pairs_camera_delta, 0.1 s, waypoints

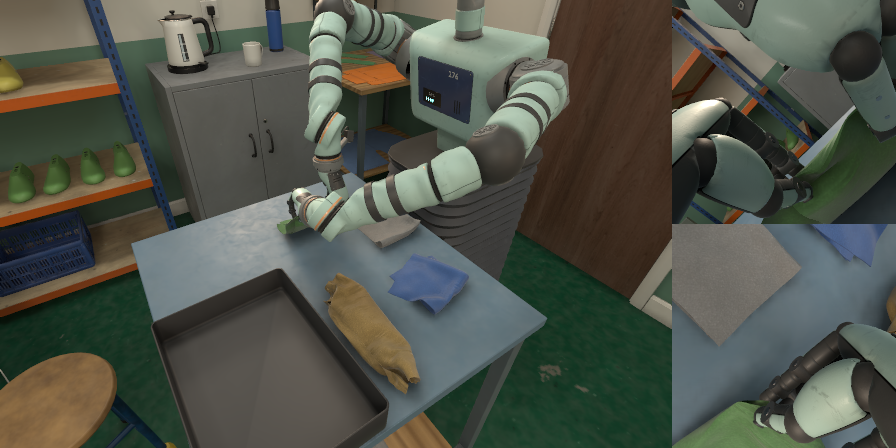R -12 -43 894, -26 44 86, 46 84 -28, 0, tips 13 27 105, 17 39 105, 2 41 105. L -85 -22 868, -25 43 87, 46 84 -29, 0, tips 13 -29 105, 18 -40 105, 2 -40 105. Base. Camera 576, -1 -80 -60

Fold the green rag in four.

R: position x=+1 y=-1 z=+0 rotation rx=-0.1 ry=+0.1 rz=+0.0 grip=-1 thumb thumb_x=+3 thumb_y=+30 thumb_z=-13 index index_x=-2 index_y=-18 index_z=-10 middle middle_x=+3 middle_y=-9 middle_z=-5 | L: position x=-1 y=+0 z=-1 thumb thumb_x=+3 thumb_y=-30 thumb_z=-14 index index_x=-2 index_y=+19 index_z=-10 middle middle_x=+2 middle_y=+9 middle_z=-4 | base forward=+0 left=+0 turn_left=+0.0
